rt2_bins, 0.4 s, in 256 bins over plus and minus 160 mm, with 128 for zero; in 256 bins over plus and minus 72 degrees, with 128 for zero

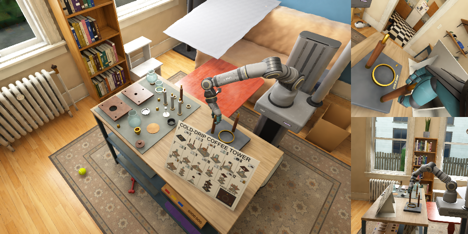R 456 -200 155, 1 -1 -100, 39 92 0, 31, tips 13 17 105, 18 62 105, 3 61 105. Base. Camera 1162 181 1063, -47 -46 -75, -70 72 -1

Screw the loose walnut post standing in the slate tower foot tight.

0 127 128 128 128 128 148 156 128 128 128 128 128 128 128 128 128 128 128 128
